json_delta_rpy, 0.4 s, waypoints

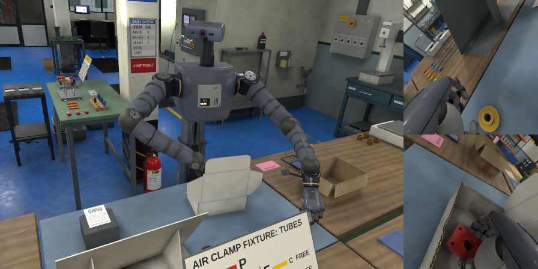R 440 -56 34, 0 0 -100, 21 98 0, 44, tips 15 18 124, 21 78 125, 4 77 125, -12 77 122, -27 73 109. L 727 201 75, 0 0 -100, -94 35 0, 27, tips 16 -18 106, 16 -76 107, 6 -43 74, -10 -40 66, -21 -39 60. Base. Camera 1481 -534 851, -85 32 -41, 32 94 6

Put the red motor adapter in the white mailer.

{"right": {"position": {"x": -0.6, "y": -0.9, "z": -17.3}, "rotation": {"roll": 0.0, "pitch": -0.2, "yaw": 0.0}, "grip": 0.31, "thumb": {"thumb_x": -0.5, "thumb_y": 6.0, "thumb_z": -1.0}, "index": {"index_x": 0.0, "index_y": -2.5, "index_z": -0.5}, "middle": {"middle_x": 0.1, "middle_y": -2.0, "middle_z": -0.5}, "ring": {"ring_x": 0.0, "ring_y": -0.5, "ring_z": 0.0}, "little": {"little_x": -0.1, "little_y": -0.2, "little_z": 0.0}}, "left": {"position": {"x": -4.4, "y": 2.2, "z": -11.1}, "grip": 0.31, "thumb": {"thumb_x": 0.0, "thumb_y": 2.0, "thumb_z": 1.0}, "index": {"index_x": 0.0, "index_y": -2.0, "index_z": 0.0}, "middle": {"middle_x": 0.0, "middle_y": 0.0, "middle_z": 0.1}, "ring": {"ring_x": 0.0, "ring_y": -0.1, "ring_z": 0.3}, "little": {"little_x": 0.2, "little_y": 0.0, "little_z": 0.1}}}
